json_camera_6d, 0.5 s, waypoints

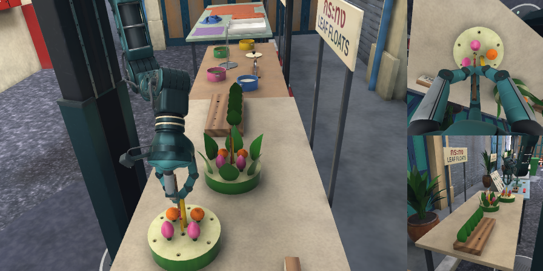R -60 131 705, 6 87 49, 12 -49 86, 2, tips 0 -10 152, 7 4 152, -9 5 152. Base. Camera 629, -8 -86 -50
{"arm": {"position": [-0.060, 0.131, 0.705], "rotation": [-0.991, -0.008, 0.131, 0.117, -0.493, 0.862], "gripper": 0.002, "thumb": [0.000, -0.010, 0.152], "index": [0.007, 0.004, 0.152], "middle": [-0.009, 0.005, 0.152]}, "base": [0.000, 0.000, 0.000]}

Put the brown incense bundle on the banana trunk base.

{"arm": {"position": [-0.058, 0.147, 0.714], "rotation": [-0.991, -0.007, 0.132, 0.118, -0.493, 0.862], "gripper": 0.000, "thumb": [0.000, -0.004, 0.149], "index": [0.001, -0.001, 0.148], "middle": [-0.002, -0.001, 0.148]}, "base": [0.000, 0.000, 0.000]}
